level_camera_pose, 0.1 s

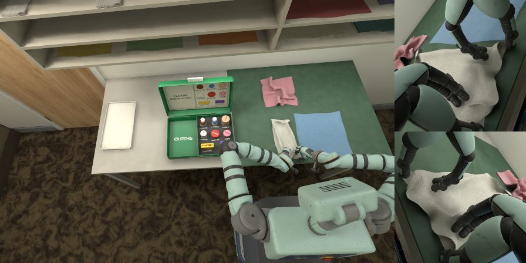R 504 1196 344, -6 100 -1, -50 -2 86, 27, tips 13 19 105, 18 57 105, 4 59 105. L 411 1196 340, 6 100 0, -44 2 -90, 32, tips 13 -13 105, 18 -57 105, 3 -59 105. Base. Camera 1209, -7 92 39, 100 7 0
R626799336494600499450498586027t500500500i500500500m500500500 L603799335506600500456502410032t500500500i500500500m500500500 B500500500

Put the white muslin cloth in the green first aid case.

R626799337494600500450498586008t500505500i500495500m500496500 L603800336506600500456503410016t500498500i500505500m500505500
